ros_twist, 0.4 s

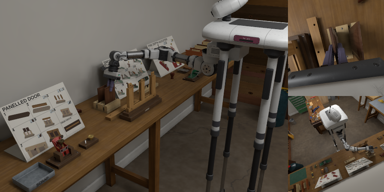R 787 371 142, 0 34 -94, 100 -1 0, 11. Base. Camera -450 1820 931, 51 -76 -41, -83 -55 0

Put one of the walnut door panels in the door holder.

twist: {linear: {x: -0.039, y: -0.064, z: 0.163}, angular: {x: 0.00, y: 0.00, z: 0.00}}
gripper: {position: 0.000}
cmd_vel: {linear: {x: 0.000, y: 0.000}, angular: {z: 0.000}}
